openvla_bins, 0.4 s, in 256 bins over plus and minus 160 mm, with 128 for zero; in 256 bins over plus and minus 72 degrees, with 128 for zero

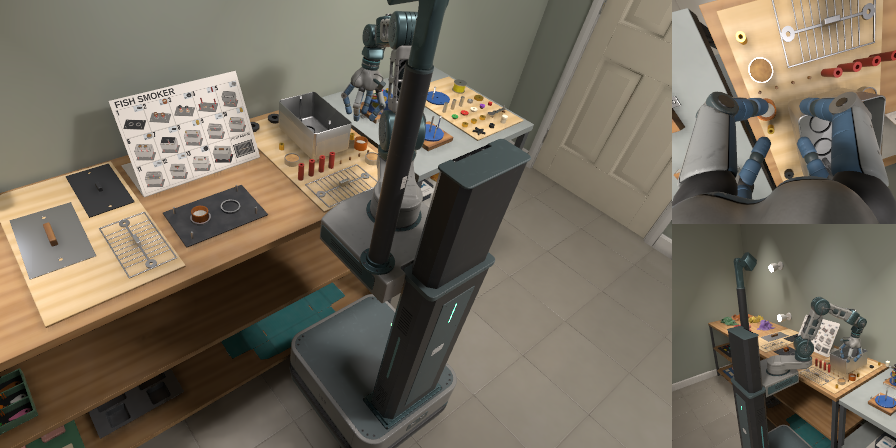R 86 -387 1738, -16 82 55, -92 -33 22, 63, tips 0 -41 157, 41 0 157, 0 41 158, -41 0 157. Base. Camera 1063, 9 -73 -68

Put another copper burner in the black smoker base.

137 152 165 128 129 128 102 128 128 128 128 128 128 128 128 128 128 128 128 128 128 128
